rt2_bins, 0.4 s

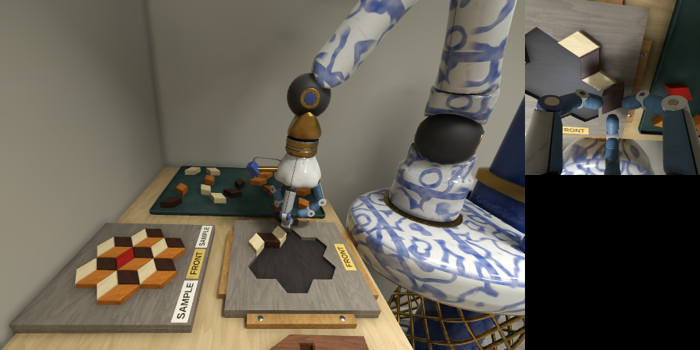R 371 42 50, 1 -1 -100, -41 -91 0, 26, tips 0 -23 133, 19 12 133, -15 9 130. Base. Camera 462 467 338, -5 -91 -41, -100 3 5

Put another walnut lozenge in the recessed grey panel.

0 121 135 126 128 129 125 234 128 128 128 128 128 128 128 128 128 128 128 128
